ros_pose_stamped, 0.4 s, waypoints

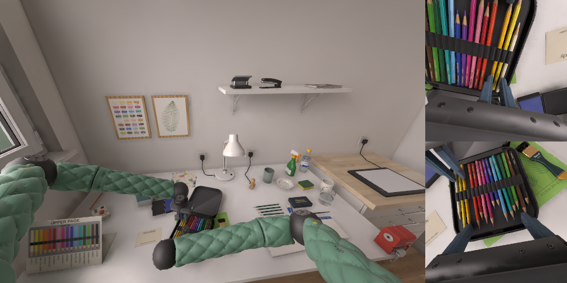R 536 198 51, 55 -8 -83, -16 -99 0, 105. L 685 249 57, 7 -1 -100, 12 99 0, 16. Base. Camera 151 17 792, 89 13 -43, 14 -99 0
right_pose: {position: {x: 0.5362, y: 0.1978, z: 0.0511}, orientation: {x: 0.954, y: -0.076, z: 0.288, w: 0.021}}
right_gripper: {position: 0.1046}
left_pose: {position: {x: 0.6853, y: 0.2486, z: 0.0566}, orientation: {x: 0.060, y: 0.998, z: -0.003, w: 0.034}}
left_gripper: {position: 0.0156}
base: {forward: 0.0000, left: 0.0000, turn_left: 0.000}

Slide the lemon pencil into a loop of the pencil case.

right_pose: {position: {x: 0.5419, y: 0.1953, z: 0.0396}, orientation: {x: 0.954, y: -0.080, z: 0.288, w: 0.023}}
right_gripper: {position: 0.1039}
left_pose: {position: {x: 0.6862, y: 0.2494, z: 0.0742}, orientation: {x: 0.056, y: 0.998, z: -0.003, w: 0.033}}
left_gripper: {position: 0.0256}
